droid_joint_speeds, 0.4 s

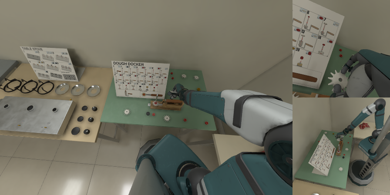R joints -49 12 135 -8 27, 345 368 168, -13 27 -96, 89 46 1, 19, tips 17 23 107, 18 68 108, 6 45 63. Torso joints 691. Base. Head 50 62. Camera -19 222 763, 30 36 -88, 76 -65 0

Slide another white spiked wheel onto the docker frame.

[-0.35, -0.51, 0.24, 0.27, 0.01, 0.96, 0.000, 0.000, 0.000, 0.000, 0.000, 0.000, 0.000, 0.000, 0.000, 0.000, 0.000, 0.000, 0.000, 0.00, 0.00]
